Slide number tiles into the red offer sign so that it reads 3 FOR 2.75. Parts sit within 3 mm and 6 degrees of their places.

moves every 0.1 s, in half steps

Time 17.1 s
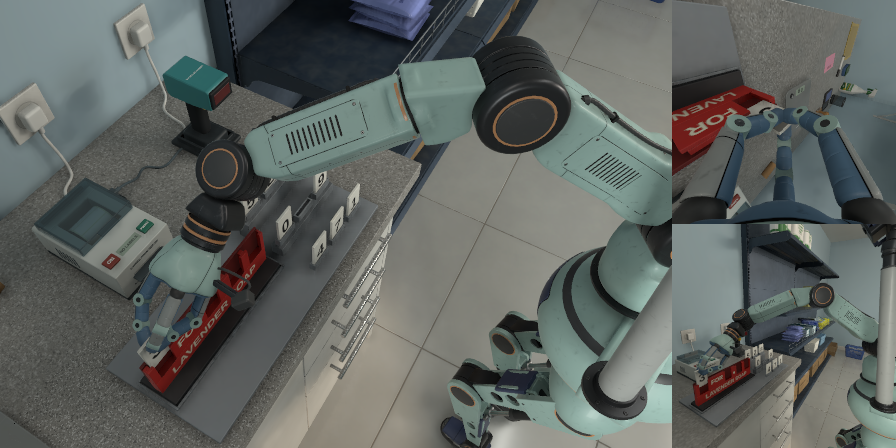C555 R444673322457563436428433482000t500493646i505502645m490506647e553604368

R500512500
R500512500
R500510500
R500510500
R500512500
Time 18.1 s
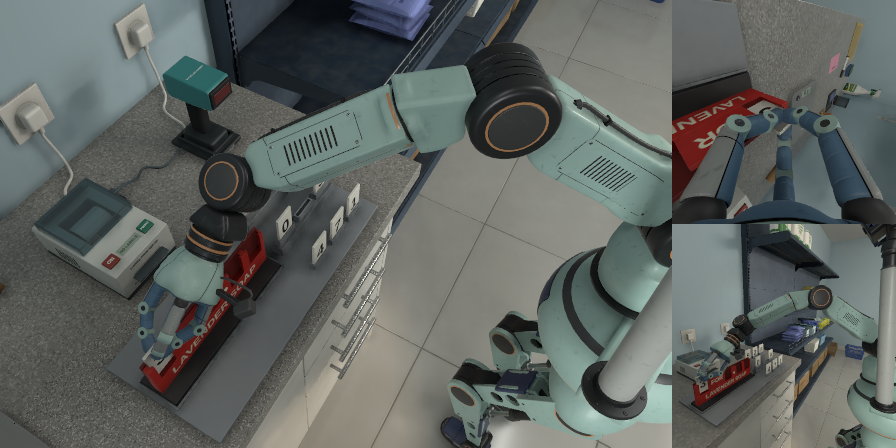C555 R444679322457563436428433482000t500493646i505502645m490506647e552606368

R500504500
hold
hold
Rt500510494i487493491m515491491
R500498500t500499500i499500500m501500500
R500496500t500498500i502501500m498501500
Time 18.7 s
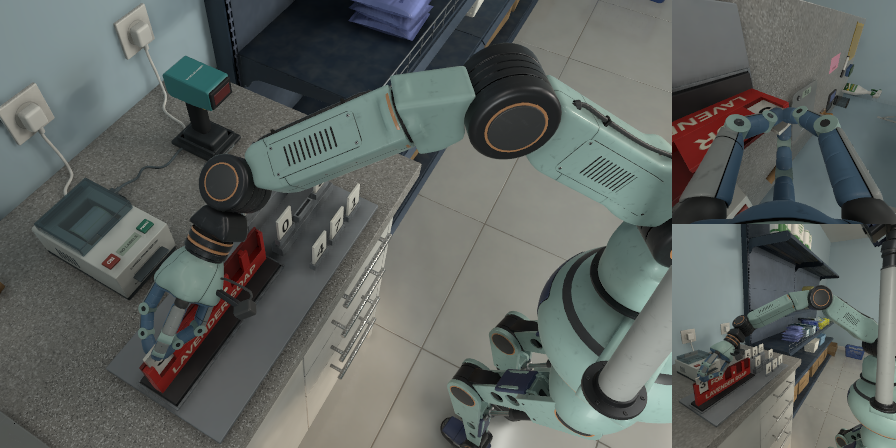C555 R444679322457563436428433482002t500492646i506501645m489506647e552606368

R502494501t500497500i503502500m497502500
R503488503t500491500i509506500m492504499
R504478510t500483500i516511501m484509498
R512466529m489507499
R522464547i510507501m494504500
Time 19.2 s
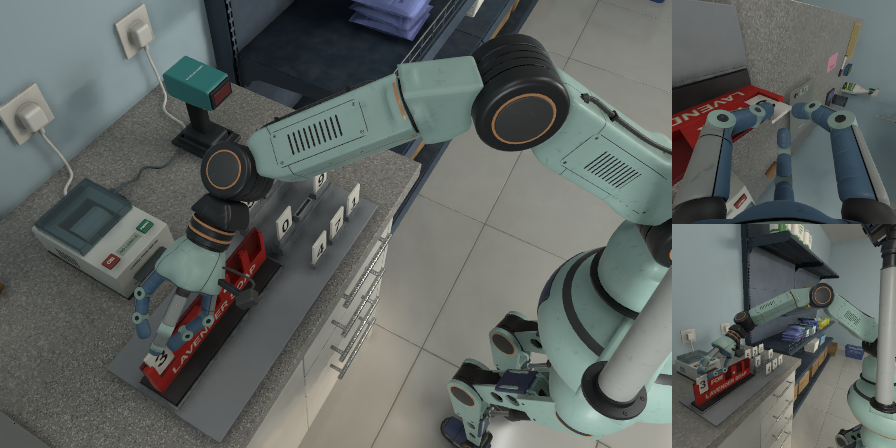C555 R445674325457563436428433483033t500476646i520511646m477514646e554603369

R529474568497498501500
R533492586
R536500594500498500500t500499500
R538500595
R539498593500498500500
